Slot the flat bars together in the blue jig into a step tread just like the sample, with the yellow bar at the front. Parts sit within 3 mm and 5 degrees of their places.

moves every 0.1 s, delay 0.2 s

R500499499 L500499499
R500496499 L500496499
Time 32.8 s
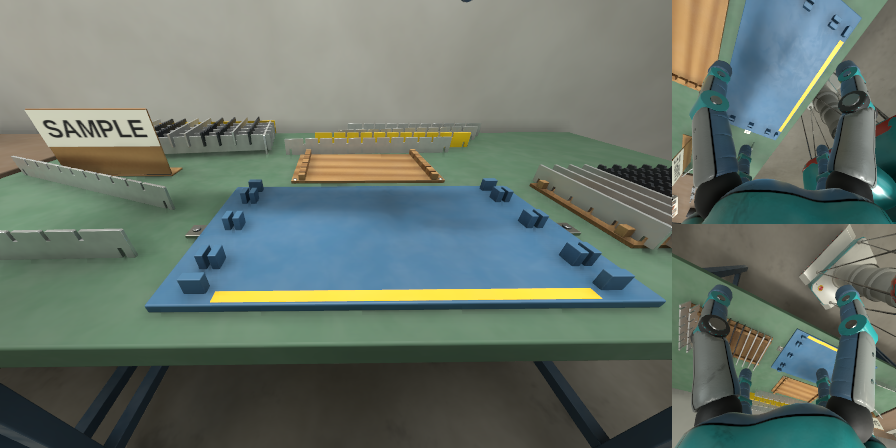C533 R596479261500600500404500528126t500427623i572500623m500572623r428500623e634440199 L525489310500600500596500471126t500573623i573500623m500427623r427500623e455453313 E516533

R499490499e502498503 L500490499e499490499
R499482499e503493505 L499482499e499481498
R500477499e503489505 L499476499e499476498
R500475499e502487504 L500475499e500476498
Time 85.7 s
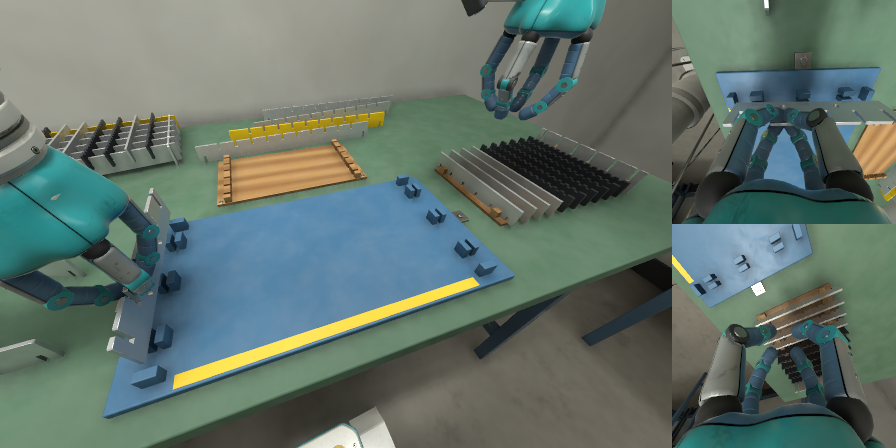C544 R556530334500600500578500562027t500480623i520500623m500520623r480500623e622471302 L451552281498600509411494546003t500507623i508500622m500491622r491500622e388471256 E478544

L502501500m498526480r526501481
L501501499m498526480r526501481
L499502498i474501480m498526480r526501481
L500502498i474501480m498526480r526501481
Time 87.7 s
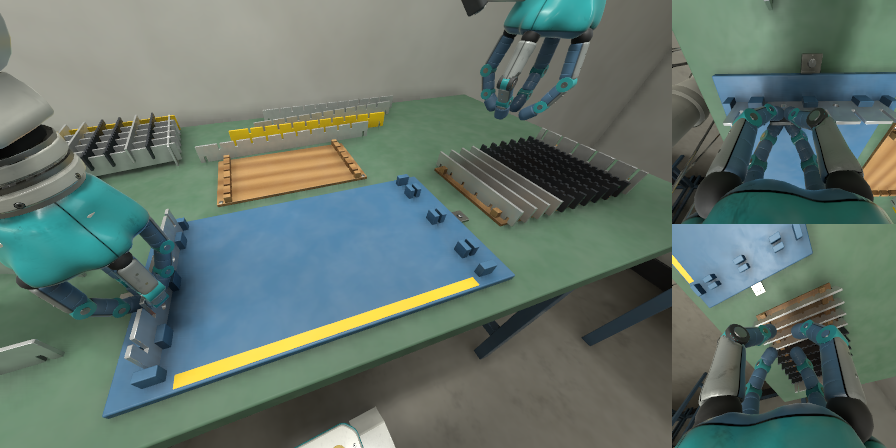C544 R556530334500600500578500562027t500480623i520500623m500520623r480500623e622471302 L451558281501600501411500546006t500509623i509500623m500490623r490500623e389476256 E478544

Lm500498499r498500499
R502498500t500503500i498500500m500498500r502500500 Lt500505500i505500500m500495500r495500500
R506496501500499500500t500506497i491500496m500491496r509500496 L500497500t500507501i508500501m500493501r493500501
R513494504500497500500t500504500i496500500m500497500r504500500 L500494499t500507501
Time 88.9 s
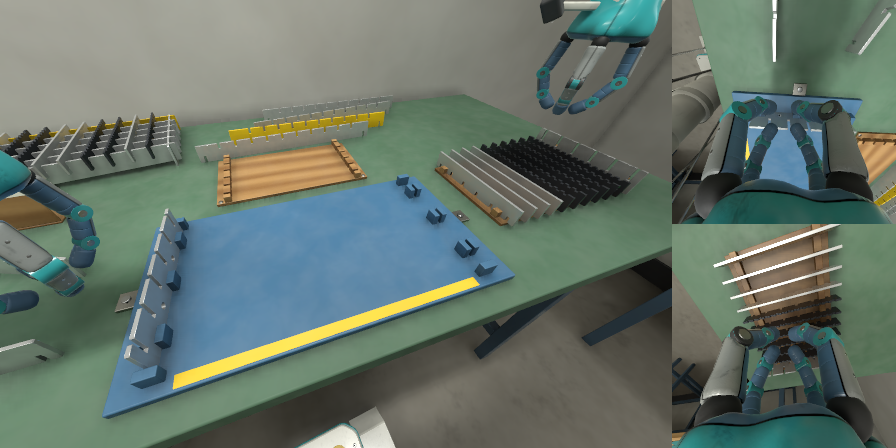C544 R585534346498600499565503576019t500484623i516500623m500516623r484500623e631464292 L437545277501600501407501537026t500520623i520500623m500480623r480500623e379467247 E478544

R553514519500489501500 L442480485499489500500
R549514519501490500500 L443480485499489501500
R542514516501492500500 L443481485499489501500
R533512512500494500500 L446483486500489500500e492486456
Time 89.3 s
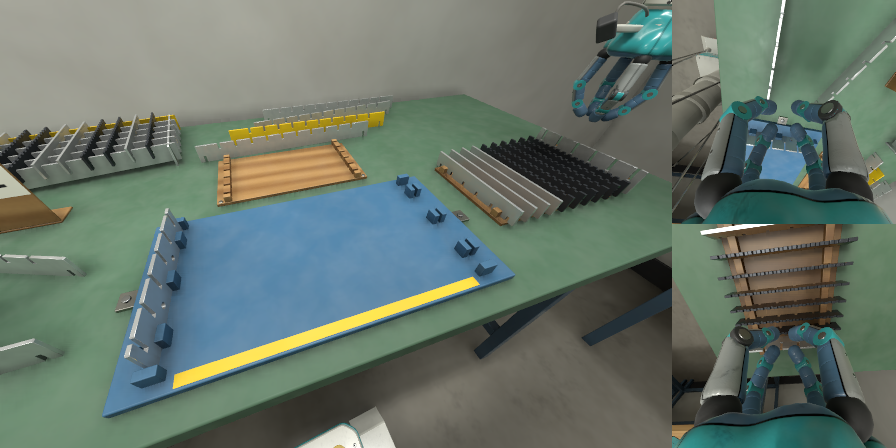C544 R608540354496600498553504585019t500484623i516500623m500516623r484500623e633464289 L412536271501600501402501521027t500520623i520500623m500480623r480500623e366458225 E478544

R522509507500496500500 L453487488500490500500
R512506504500497500500 L463491491500493500500
R505503502 L474496493499495501500
L483498496499497501500
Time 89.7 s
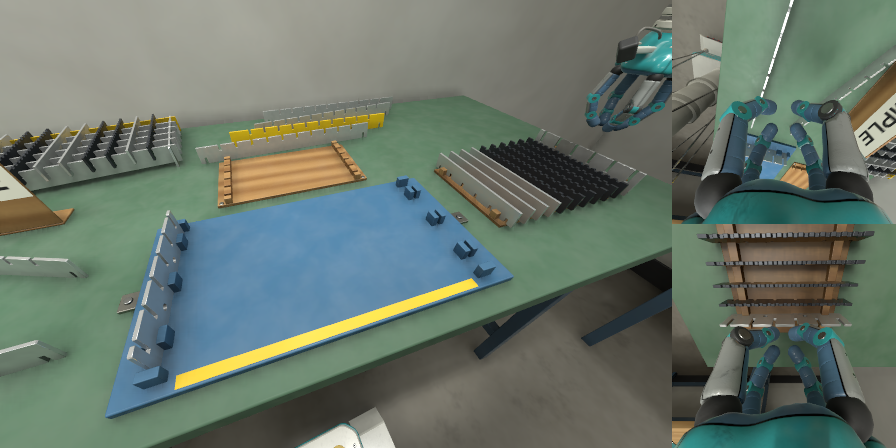C544 R621546359495600498546504589019t500484623i516500623m500516623r484500623e632470291 L390531266501600501400501506027t500520623i520500623m500480623r480500623e362453205 E478544

L492499498
L498499499500499500500
hold
hold
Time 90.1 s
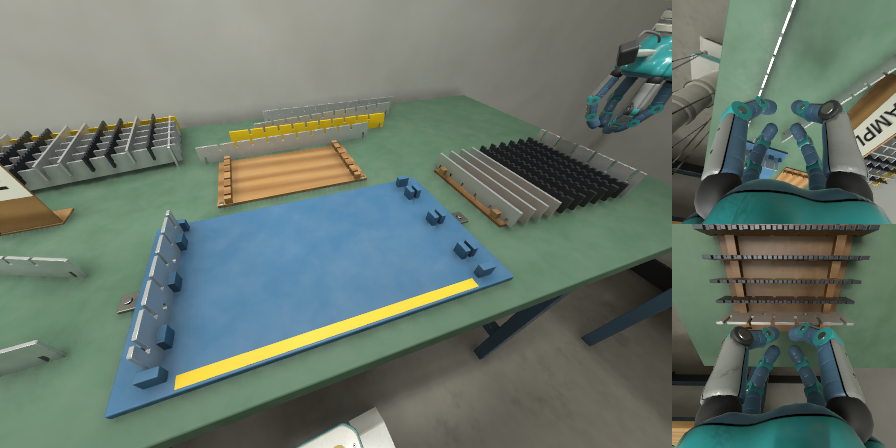C544 R621547360495600498545504589019t500484623i516500623m500516623r484500623e631471291 L384531265500600500400500502027t500520623i520500623m500480623r480500623e361452200 E478544

R500506499
R500514499
R500521499
R499524499
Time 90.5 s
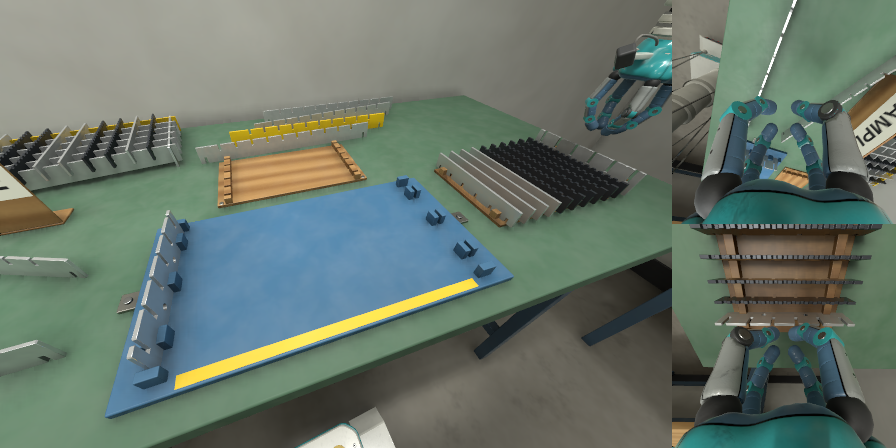C544 R621549359495600498545504589019t500484623i516500623m500516623r484500623e631471291 L384531265500600500400500502027t500520623i520500623m500480623r480500623e361452200 E478544

R499521498
R499514499t500504500i496500500m500496500r503500500
R500506499t500505500r504500500
Rt500505500i495500500m500495500r504500500
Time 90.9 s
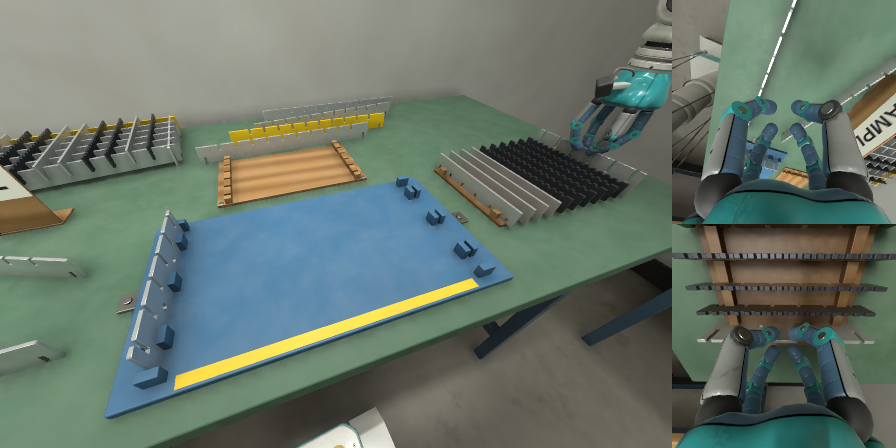C544 R621558359495600498545504589018t500484623i516500623m500516623r484500623e630476293 L384531265500600500400500502027t500520623i520500623m500480623r480500623e361452200 E478544

Rt500505500i495500500m500495500r505500500
Rt500505500i495500500m500495500r505500500
Rt500500499i495500500m500499500r505500500
Rt500504498i495500497m500494497r505500497
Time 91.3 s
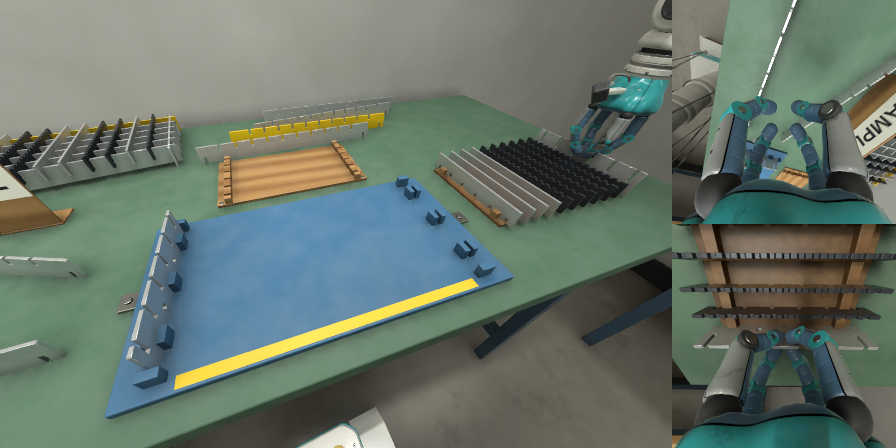C544 R621559359495600498545504589008t500490624i511500623m500511624r488500623e630478293 L384531265500600500400500502027t500520623i520500623m500480623r480500623e361452200 E478544

Rt500511493i485500490m500483490r515500490
Rt500518489i476500482m500474482r524500482
Rt500519487i474500480m500473479r526500480
R500497500i475500481m500474480r525500482
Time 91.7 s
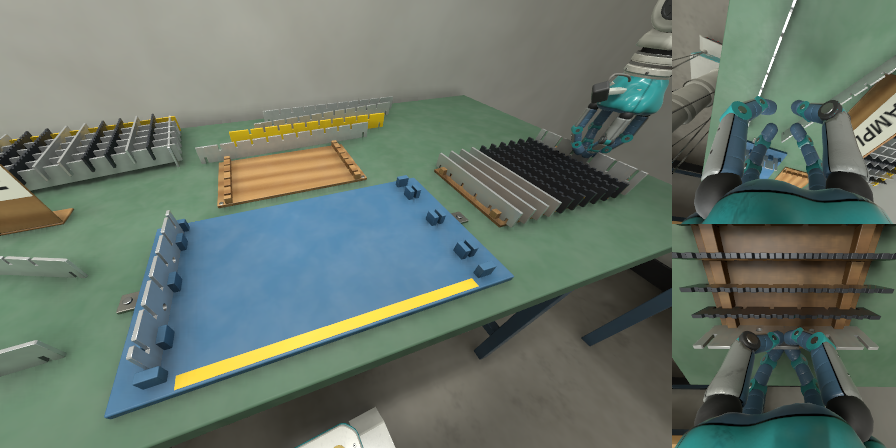C544 R621559359495600498545504589004t500491622i509500622m500509623r491500622e630477293 L384531265500600500400500502027t500520623i520500623m500480623r480500623e361452200 E478544

R500492500t500518488
R500485499
R496476497
R489470494501500500500
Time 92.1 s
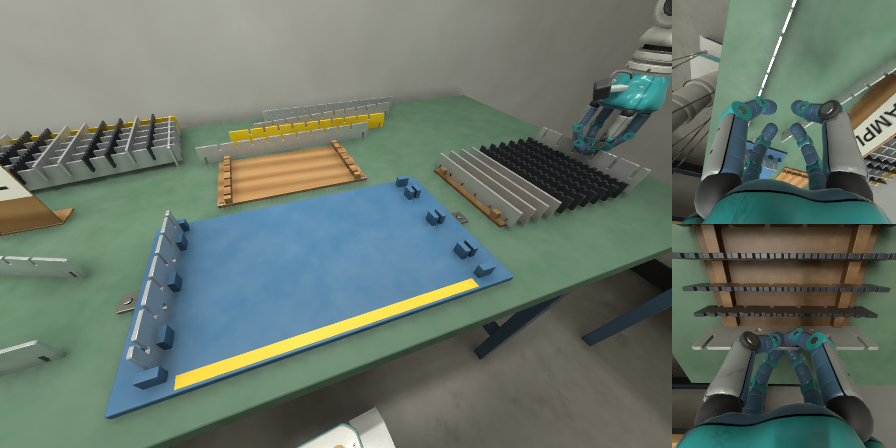C544 R621557359495600498545504589003t500492622i508500622m500508622r491500622e630477293 L384531265500600500400500502027t500520623i520500623m500480623r480500623e361452200 E478544

R473476486
R456486477502500500500
R447493473
R445494472502500500500
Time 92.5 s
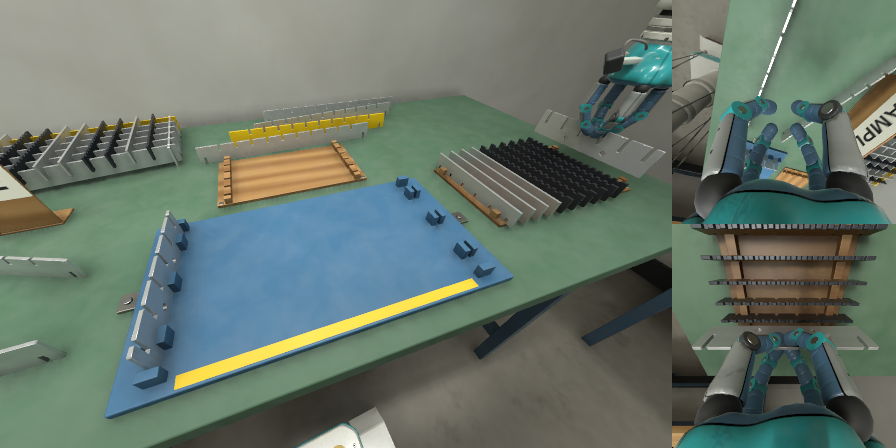C544 R612548355496600499545502589003t500492622i508500622m500508622r491500622e632469290 L384531265500600500400500502027t500520623i520500623m500480623r480500623e361452200 E478544

R445496472
R445497471502500500500
R445498471
R445499471502501501500
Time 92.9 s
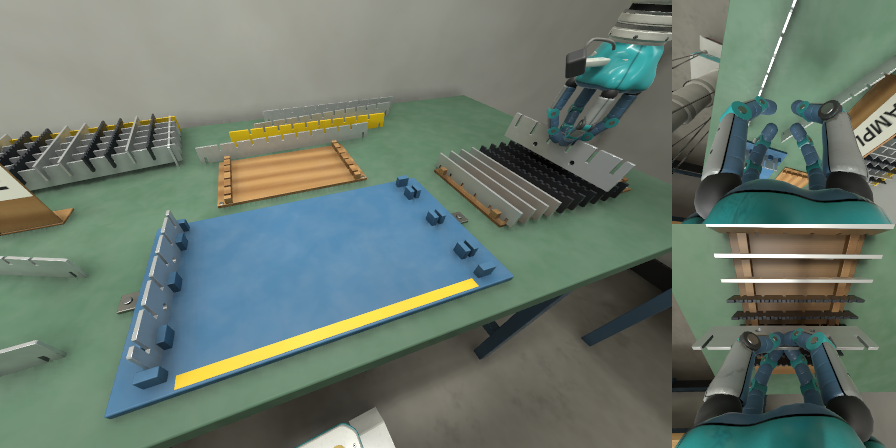C544 R589546343497600502545499589003t500492622i508500622m500508622r492500622e633466288 L384531265500600500400500502027t500520623i520500623m500480623r480500623e361452200 E478544

R445499472502501501500
R445500472502500500500
R445501472e476527526
R448502474501500500500
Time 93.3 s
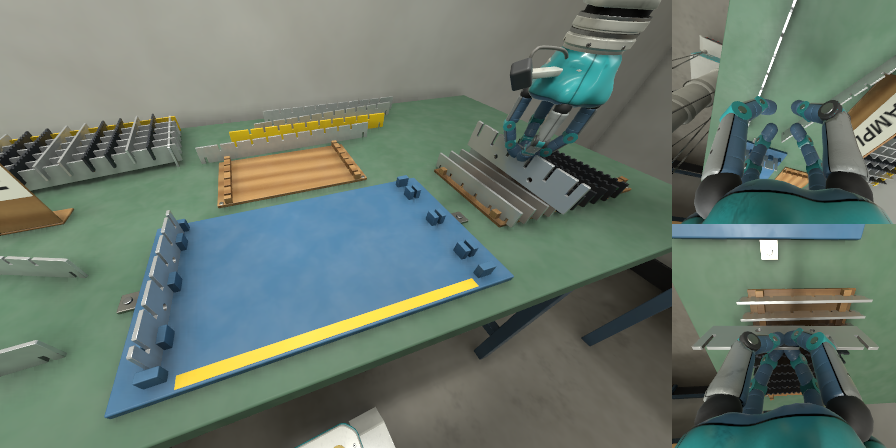C544 R565546331497600505545497589003t500492622i508500622m500508622r492500622e630472293 L384531265500600500400500502027t500520623i520500623m500480623r480500623e361452200 E478544

R455502477502501500500
R464503480
R475503486
R484503491
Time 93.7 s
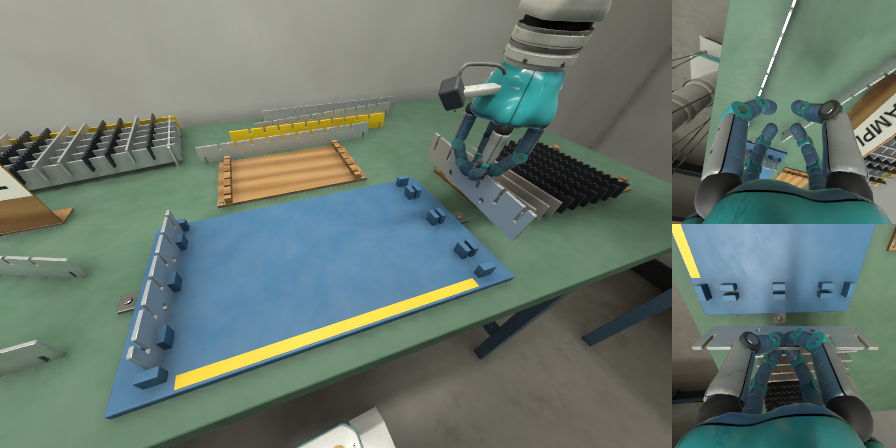C544 R544547321497600508546494589003t500492622i508500622m500508622r492500622e619484304 L384531265500600500400500502027t500520623i520500623m500480623r480500623e361452200 E478544

R492501496
R498500498501500500500
R501499499
hold
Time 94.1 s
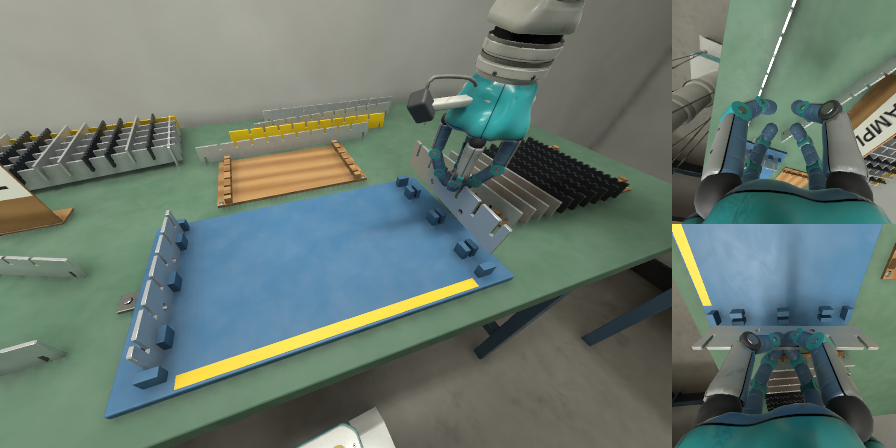C544 R538549318497600508546494589003t500492622i508500622m500508622r492500622e612489308 L384531265500600500400500502027t500520623i520500623m500480623r480500623e361452200 E478544

hold
R498497500500499500500
R496496499
R497499499500499499500
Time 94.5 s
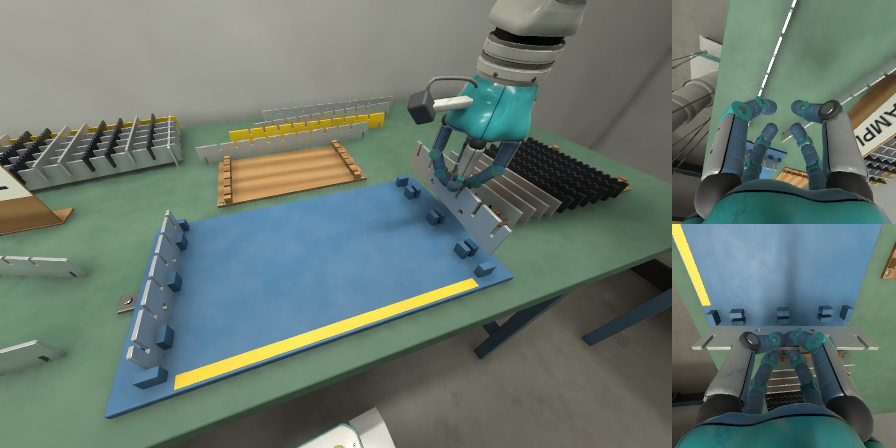C544 R538549317498600509546494589003t500492622i508500622m500508622r492500622e612489308 L384531265500600500400500502027t500520623i520500623m500480623r480500623e361452200 E478544

R499502499
R500504500500500500500
R500504499
R500504499
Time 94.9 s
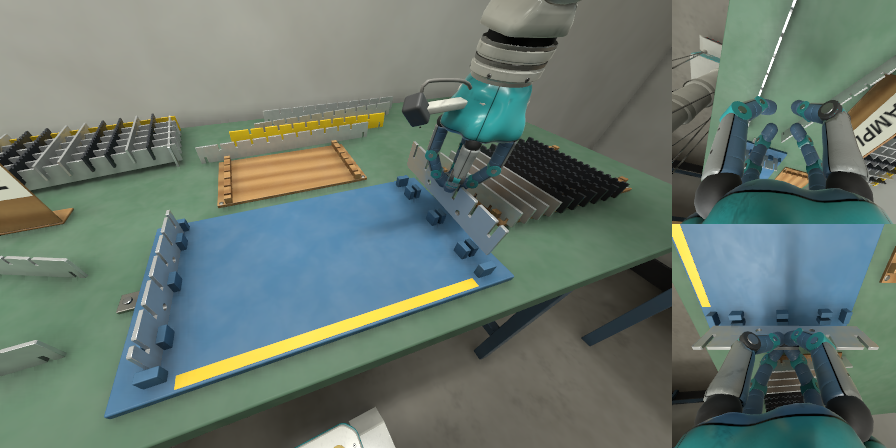C544 R537549317498600508545493589003t500492622i508500622m500508622r492500622e611490309 L384531265500600500400500502027t500520623i520500623m500480623r480500623e361452200 E478544

R500504499
R499503499
R500502499
R502501500
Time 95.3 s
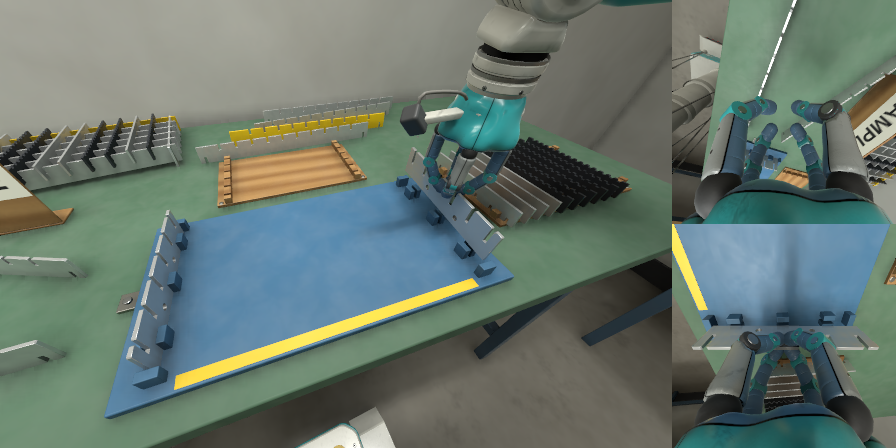C544 R537552317498600508545493589003t500492622i508500622m500508622r492500622e611491308 L384531265500600500400500502027t500520623i520500623m500480623r480500623e361452200 E478544

R502501500
R500501499
R500502498
R502502498
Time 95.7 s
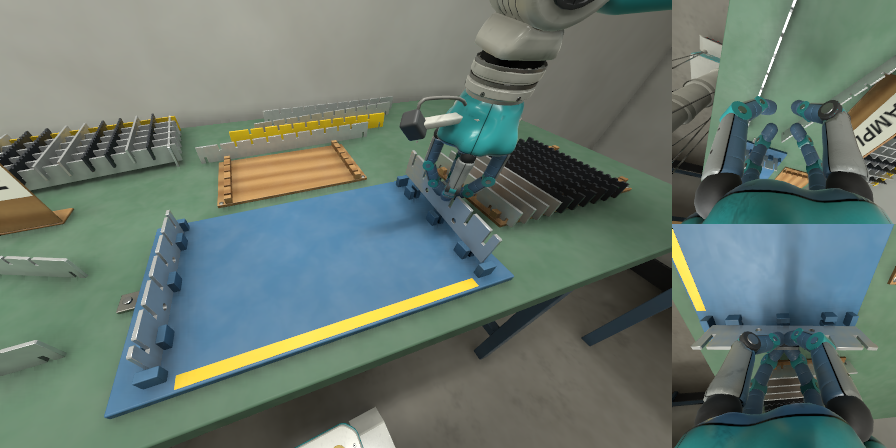C544 R537553317498600508545493589003t500492622i508500622m500508622r492500622e611492308 L384531265500600500400500502027t500520623i520500623m500480623r480500623e361452200 E478544

R501502499
R500502498499500500500
R500502498
R501502499499500499500
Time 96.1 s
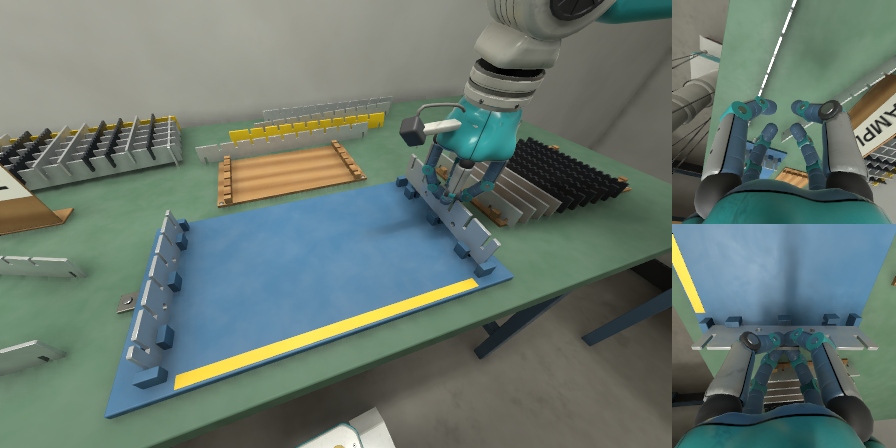C544 R537554317498600508545493589003t500492622i508500622m500508622r492500622e611493308 L384531265500600500400500502027t500520623i520500623m500480623r480500623e361452200 E478544

R501503498498500499500
R500502498498500499500
R500502498497500499500
R501503499497500499500
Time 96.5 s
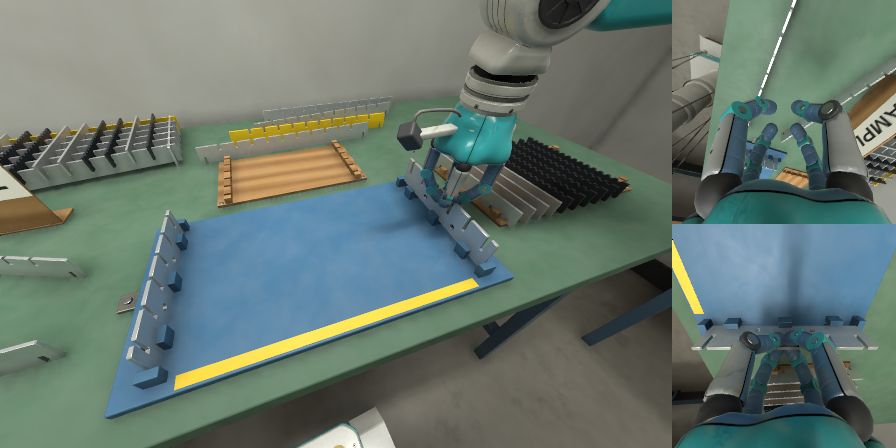C544 R537556317499600506545495589003t500492622i508500622m500508622r492500622e610493308 L384531265500600500400500502027t500520623i520500623m500480623r480500623e361452200 E478544

R501503499497500499500
R500503500497500499500t500516490i475499482m500475482r523499484
R500503500497500499500t500508495i487500492m500487492r512500493
Rt500499500i501500500m500500501r501500500
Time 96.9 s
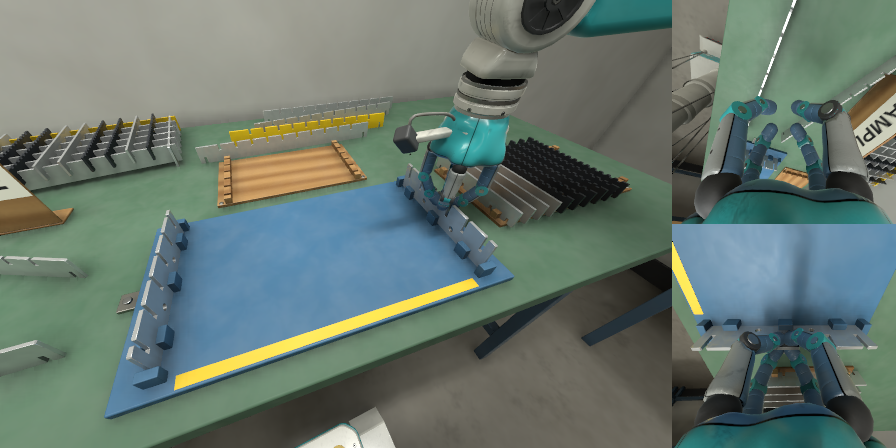C544 R537557318500600502545498589003t500492622i508500622m500508622r492500622e609494308 L384531265500600500400500502027t500520623i520500623m500480623r480500623e361452200 E478544

R501498499t500498500i502500500m500502500r498500500
Rt500498500i503500500m500503500r497500500
Rt500498499m500502499
hold
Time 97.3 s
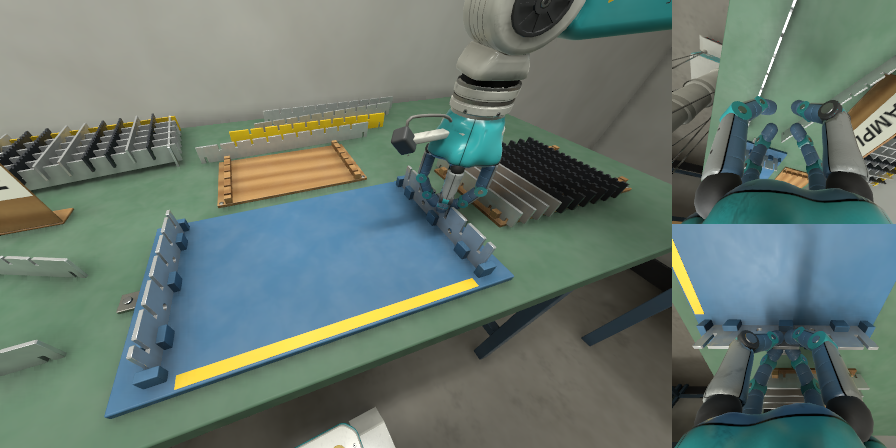C544 R537558318501600500545500589007t500490623i511500623m500511623r490500623e608495309 L384531265500600500400500502027t500520623i520500623m500480623r480500623e361452200 E478544

R500499500
R500498500t500492500i507500500m500507500r493500500 L500498499500502500500
R500496500t500492501i508500500m500508500r492500500 L500498498500505500500
R500491500i507500501m500507501r493500501 L500499497500509500500
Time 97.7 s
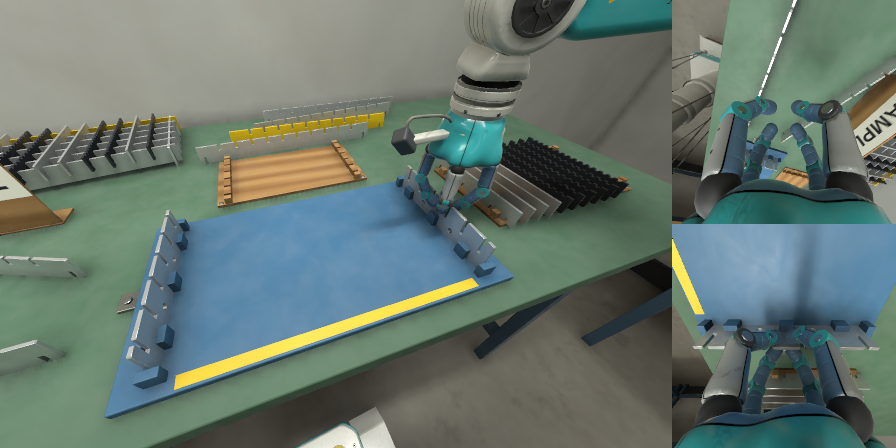C544 R537558318501600500545500589011t500488622i512500622m500512622r488500622e608495309 L384531265500600500400500502027t500520623i520500623m500480623r480500623e361452200 E478544

R500486500 L500501497500514500500
R506478504500502500500 L499503496501519500500
R514471511500506500500i501500500 L499506495501523500500
R523464518500509500500i501500500 L499507494500526500500
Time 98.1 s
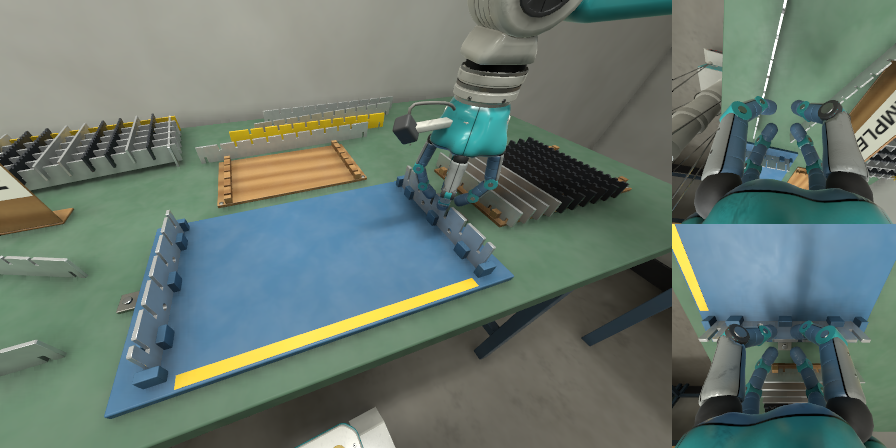C544 R537554318501600500545500589026t500480623i519500623m500519623r481500623e609493309 L384531264500600500402500519027t500520623i520500623m500480623r480500623e361453200 E478544

R530459525500512500500 L500507494500527500500
R531461526500513501500 L499508494500527500500
R528467523500512501500 L499508494500528500500
R522476518500509500500 L499509494500528500500e500500499
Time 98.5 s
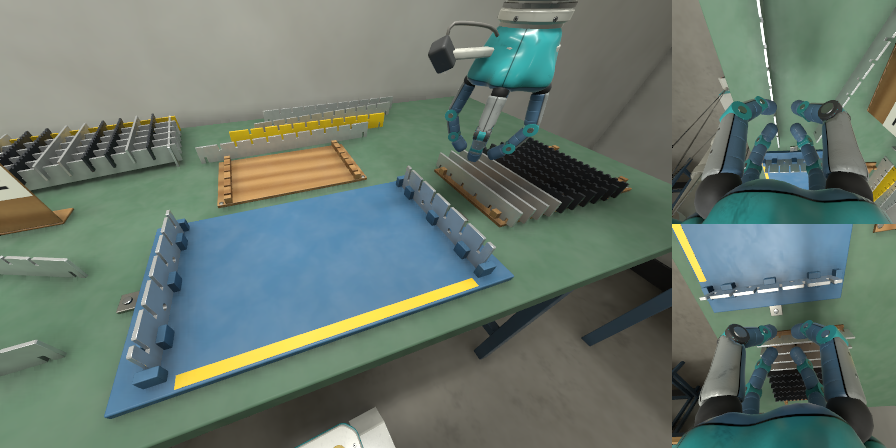C544 R548538327501600500558500582026t500480623i520500623m500520623r480500623e616482307 L383535262501600500416500554027t500520623i520500623m500480623r480500623e361454198 E478544

R515485513500506500500 L499509495500528500500
R509492508500503500500 L499508495500528500500
L499509494500528500500
L499509494501528500500
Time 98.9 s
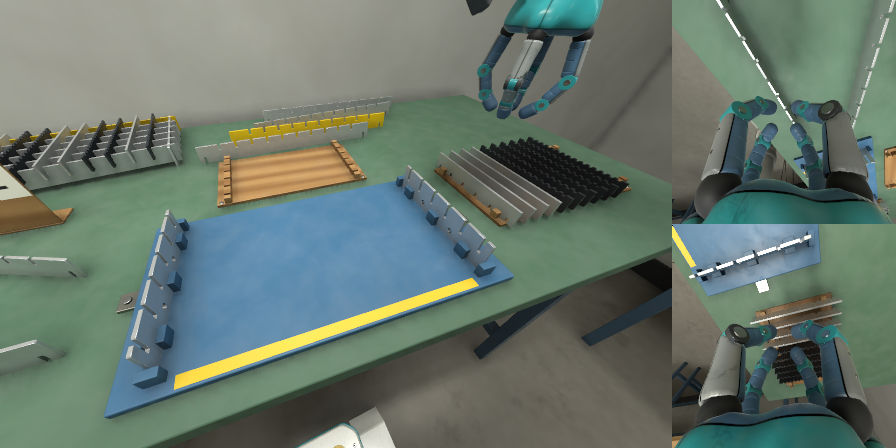C544 R556530334500600500567500574026t500480623i520500623m500520623r480500623e622473302 L383539260501600500445501584027t500520623i520500623m500480623r480500623e361454197 E478544

L499509494501528500500
L499509494500528500500
L499510494500527501500
L499510494500527501500
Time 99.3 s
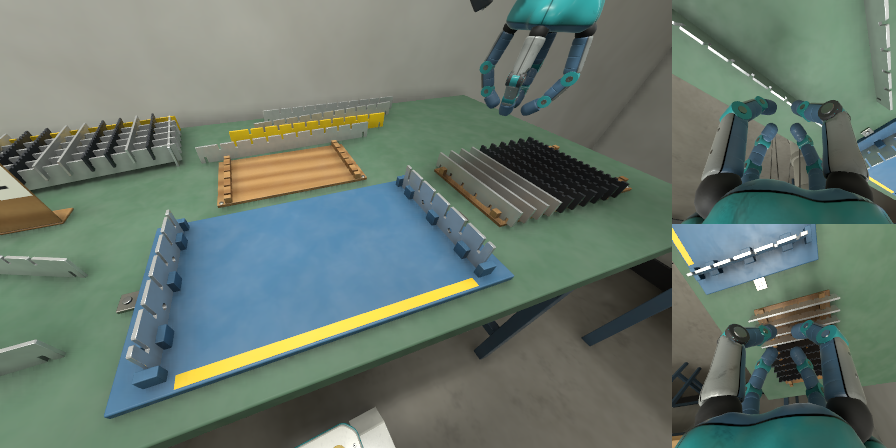C544 R556529334500600500567500574026t500480623i520500623m500520623r480500623e622473302 L382543257501600500485500599027t500520623i520500623m500480623r480500623e360456196 E478544

L499509495500527500500
L499509495500524500500e500501501
L499508496500520500500
L500505497500515500500
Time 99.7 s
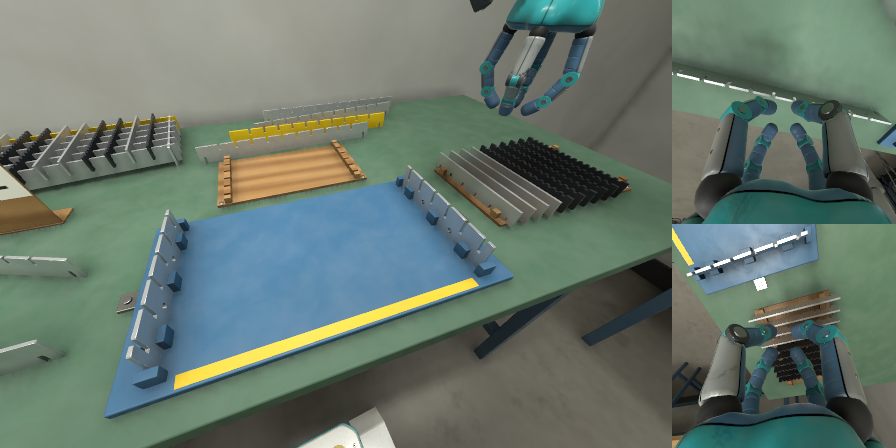C544 R556529334500600500567500574026t500480623i520500623m500520623r480500623e622473302 L382548255500600500524500597027t500520623i520500623m500480623r480500623e360458196 E478544

L500504498500510500500
L500503498500505500500
L500501499500502500500
L500499499
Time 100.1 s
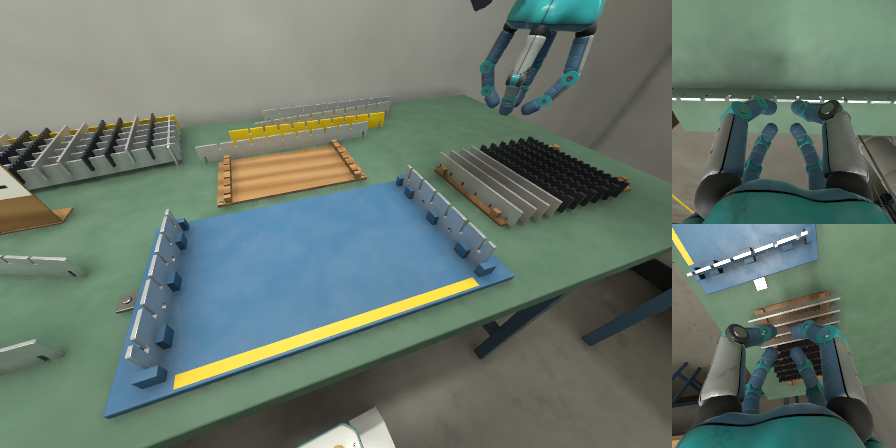C544 R556529334500600500567500574026t500480623i520500623m500520623r480500623e622472302 L381551254500600500543500590027t500520623i520500623m500480623r480500623e360458196 E478544

hold
hold
L500501500
L501506501
L502513501
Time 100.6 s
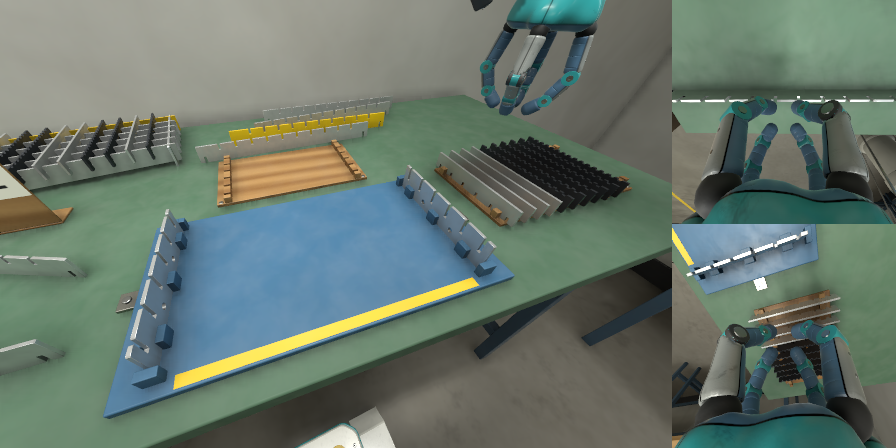C544 R556529334500600500567500574026t500480623i520500623m500520623r480500623e622472302 L381551254500600500544500590027t500520623i520500623m500480623r480500623e360459196 E478544

L503519501
L503521501
L502519501
L501515500
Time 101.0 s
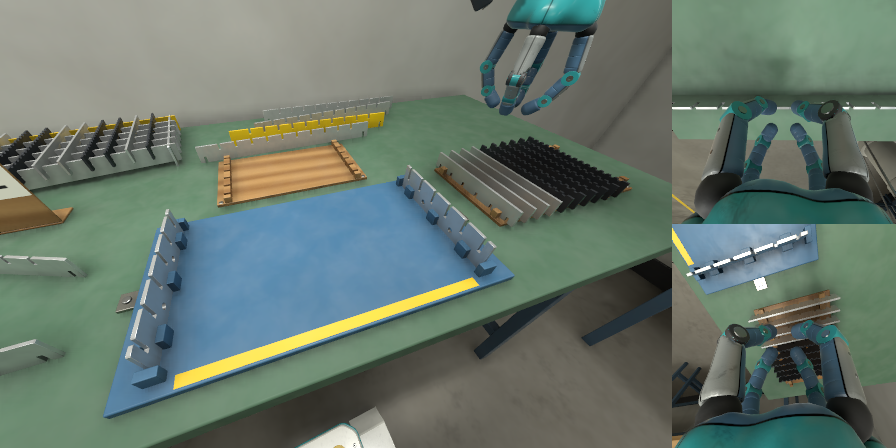C544 R556529334500600500567500574026t500480623i520500623m500520623r480500623e622472302 L382556254500600500544500590027t500520623i520500623m500480623r480500623e360462199 E478544

L500510499t500499500i499500500m500501500r501500500
L500506499t500495500i495500500m500505500r505500500
hold
Lt500495500i495500500m500505500r505500500
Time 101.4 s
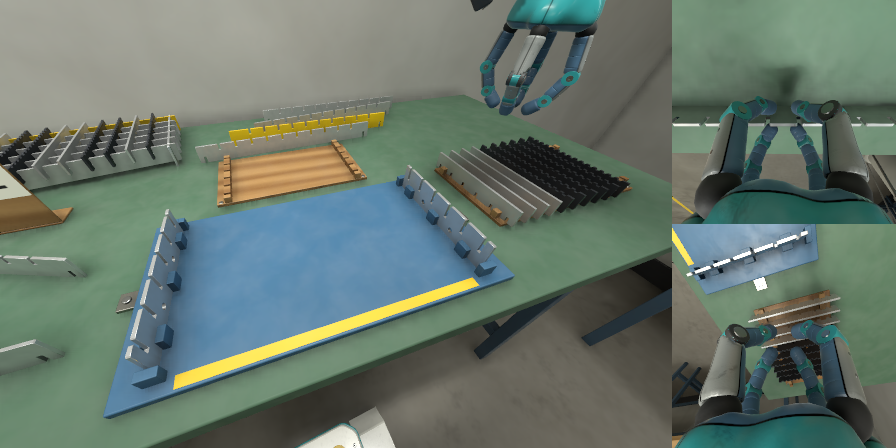C544 R556529334500600500567500574026t500480623i520500623m500520623r480500623e622472302 L382564255500600500544500590026t500520623i520500623m500480623r480500623e360466202 E478544

Lt500495500i495500500m500505500r505500500
Lt500495500i495500500m500505500r505500500
Lt500495500i494500500m500505500r505500500
Lt500495500i494500500m500505500r505500500
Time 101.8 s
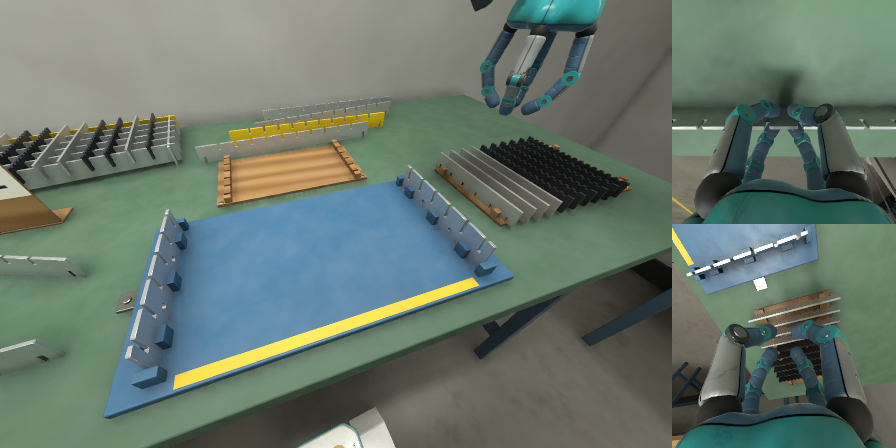C544 R556529334500600500567500574026t500480623i520500623m500520623r480500623e622472302 L382564255500600500544500590015t500514623i515500623m500485623r486500623e360466202 E478544

Lt500498500i494500500m500506500r506500500
Lt500495497i493500496m500507496r507500496
Lt500488493i483500489m500518489r517500489
Lt500481487i474500480m500526480r526500480
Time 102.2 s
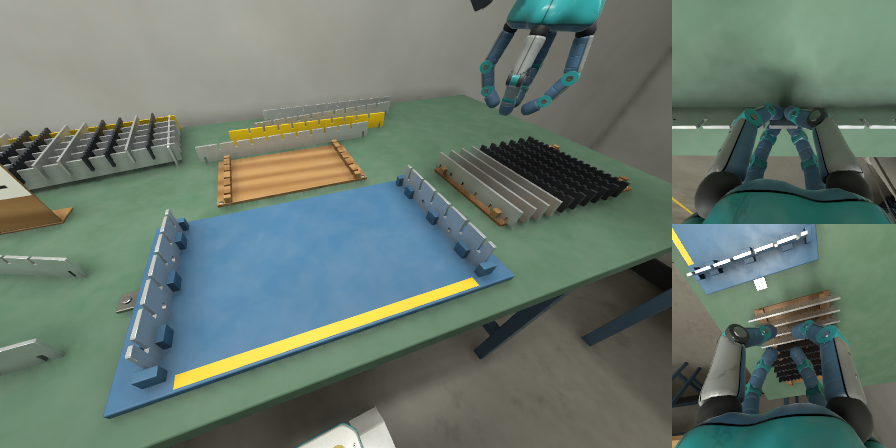C544 R556529334500600500567500574026t500480623i520500623m500520623r480500623e622472302 L382564255500600500544500590007t500510624i510500624m500489624r489500624e359466202 E478544

Lt500481486i473500478m500527479r527500479
L500494499t500482487i474500480m500526480r526500481
L500488499
L503478501t500483488
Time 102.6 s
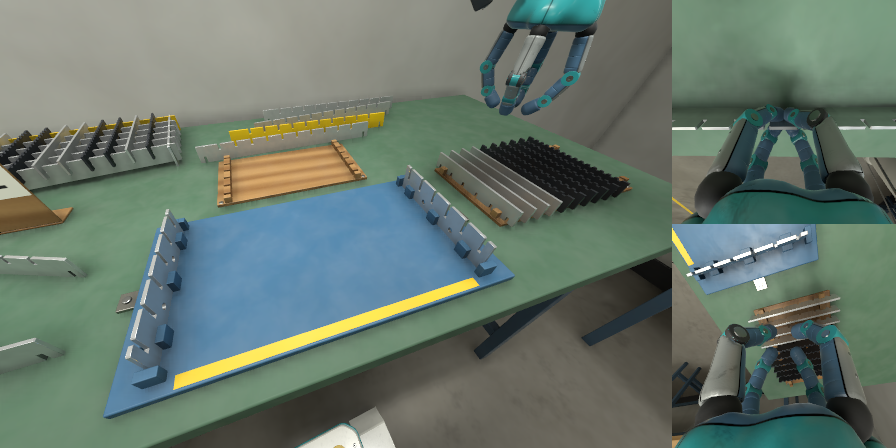C544 R556529334500600500567500574026t500480623i520500623m500520623r480500623e622472302 L382564255500600500544500590003t500508622i508500623m500492623r492500622e360466202 E478544

L509469502
R501499499 L522465506e502484504
L538468512500500501500
L551475516
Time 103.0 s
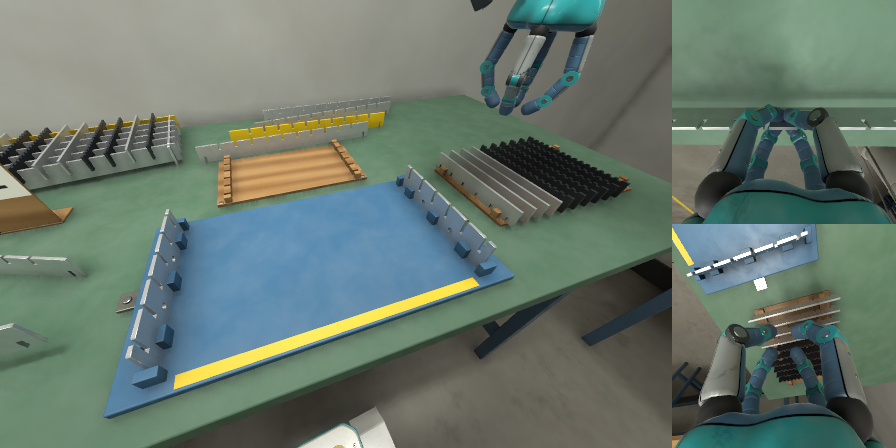C544 R556529334500600500567500574026t500480623i520500623m500520623r480500623e622472302 L384556255500600500544500590003t500508622i508500623m500492623r492500622e360462200 E478544

L557482518
L558486519500500501500
L559489518e517505555
L560492518e524505558
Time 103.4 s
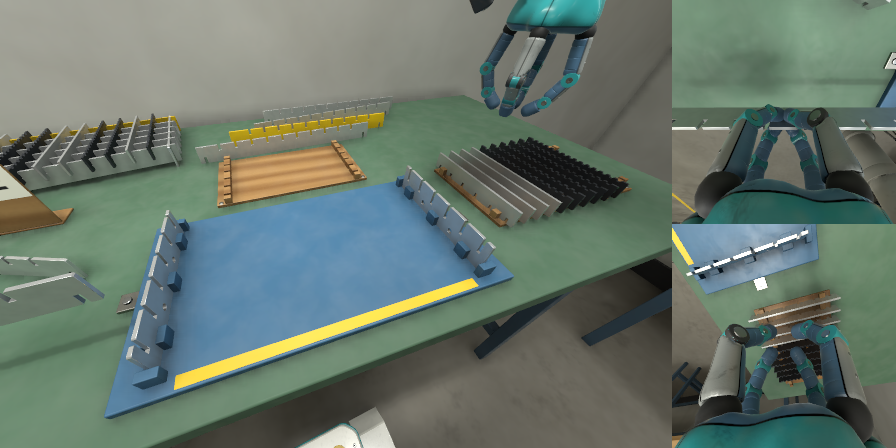C544 R557530334500600500567500574026t500480623i520500623m500520623r480500623e622473302 L404546261499600500544500590003t500508622i508500623m500492623r492500622e362461212 E478544

L560494519e530507558
L560494519500500500500
L560495518
L560497518500501500500
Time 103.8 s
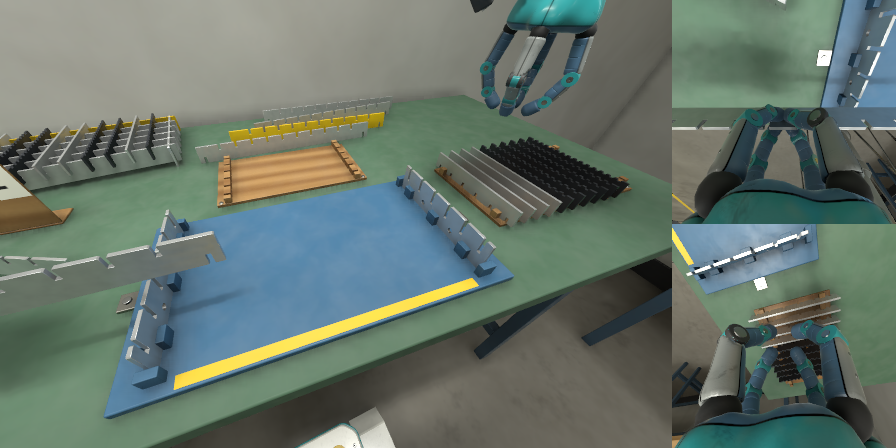C544 R557529334500600500567500574026t500480623i520500623m500520623r480500623e622473302 L429543270498600500544501590003t500508622i508500623m500492623r492500622e371463236 E478544

L560498519500501501500
L560499519
L560499518e556506534
L559500518500500500500e556504528
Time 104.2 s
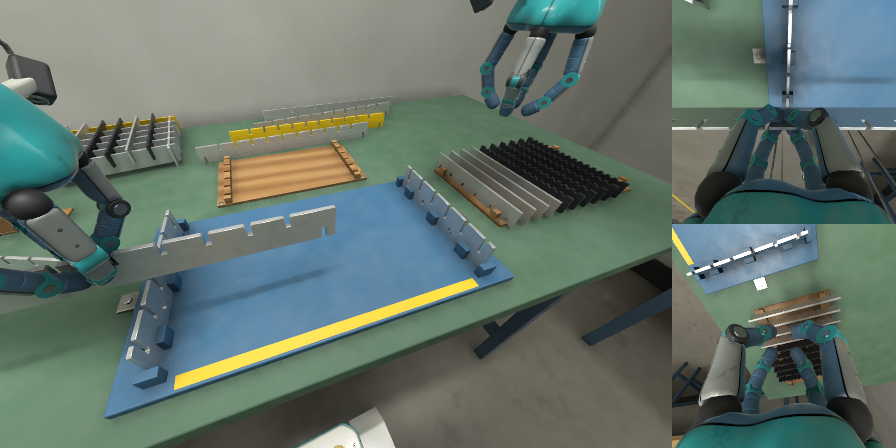C544 R557529334500600500567500574026t500480623i520500623m500520623r480500623e622473302 L455542278497600499545502589003t500508622i508500623m500492623r492500622e390467257 E478544

L558501518
L553503516500500500500
L544503513
L533503509
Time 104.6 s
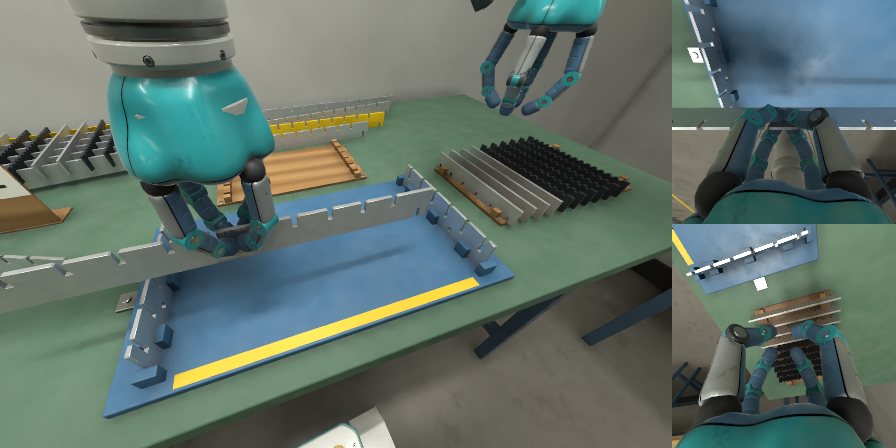C544 R557529334500600500567500574026t500480623i520500623m500520623r480500623e622472302 L481542286497600499545503589003t500508622i508500623m500492623r492500622e415470270 E478544

L522503506
L512502503
L504500501
hold
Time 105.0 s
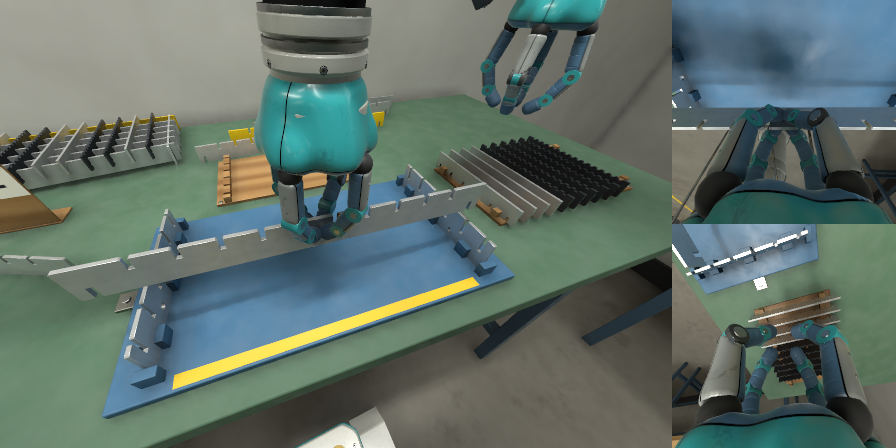C544 R557529334500600500567500574026t500480623i520500623m500520623r480500623e622472302 L496545291496600499545503589003t500508622i508500623m500492623r492500622e430473273 E478544

hold
hold
L501500500500500501500
L502502500499501501500
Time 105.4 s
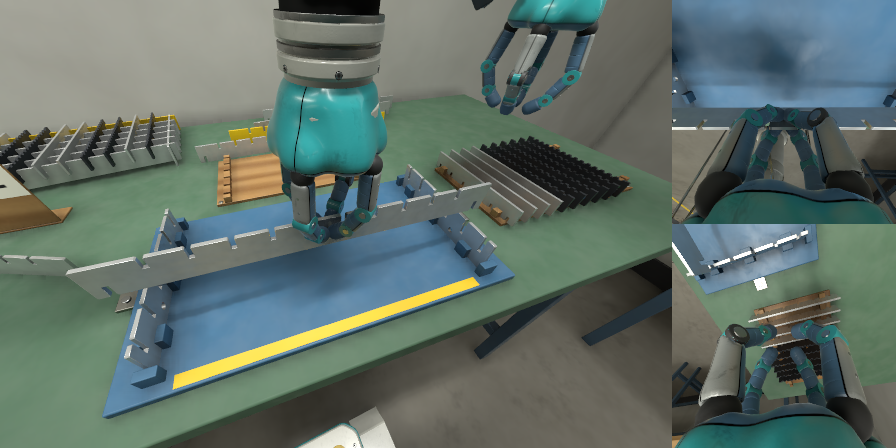C544 R557529334500600500567500574026t500480623i520500623m500520623r480500623e622472302 L497545291497600499545502589003t500508622i508500623m500492623r492500622e431473273 E478544

L503503501
L502503501
L501503501
L501504501
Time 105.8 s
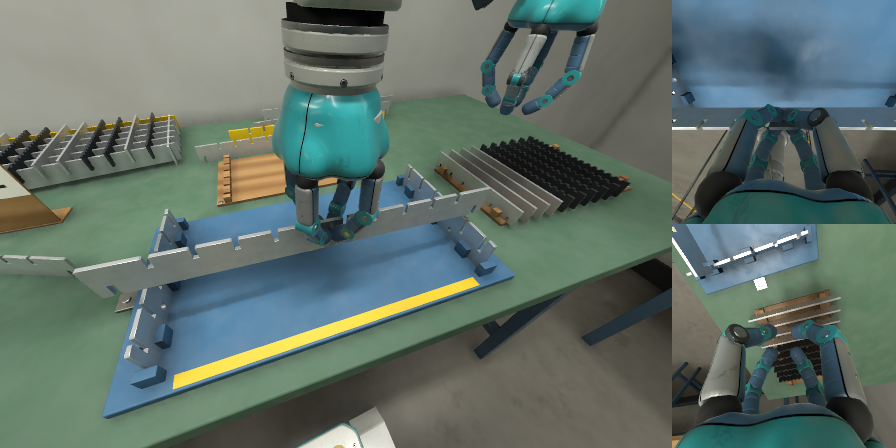C544 R557529334500600500567500574026t500480623i520500623m500520623r480500623e622472302 L497546292496600498546504589003t500508622i508500623m500492623r492500622e432474273 E478544

L501504500
L500503498
L499503497
L499503496
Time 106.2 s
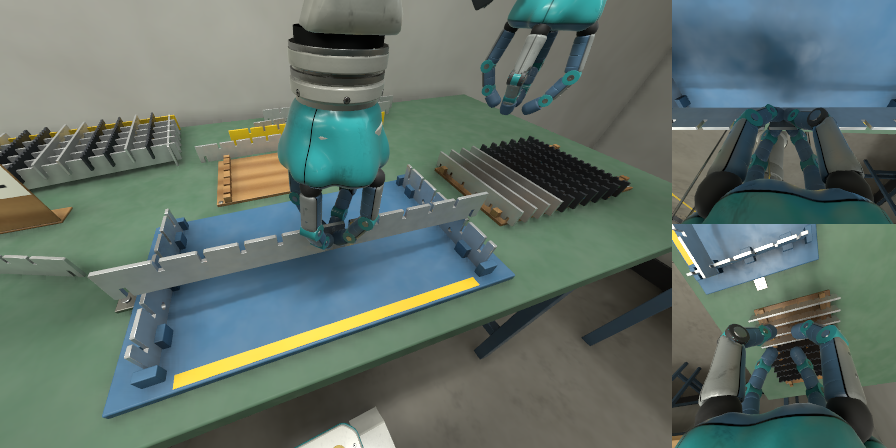C544 R557529334500600500567500574026t500480623i520500623m500520623r480500623e622472302 L498549292496600498546504589003t500508622i508500623m500492623r492500622e433475273 E478544

L500502498
L500502501
L501503502t500484489m500526480
L501503501
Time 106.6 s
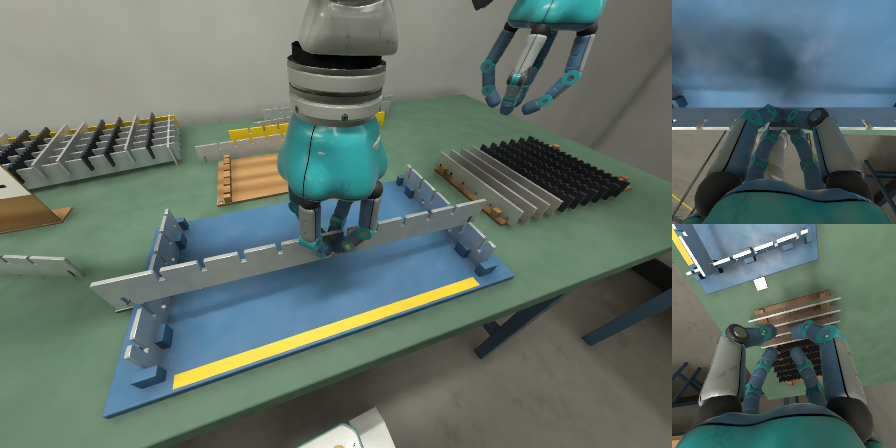C544 R557529334500600500567500574026t500480623i520500623m500520623r480500623e622472302 L497550291496600498546504589003t500508622i508500623m500492623r492500622e433476273 E478544

L500502499
L499502497500500501500
L499502496
L500502498
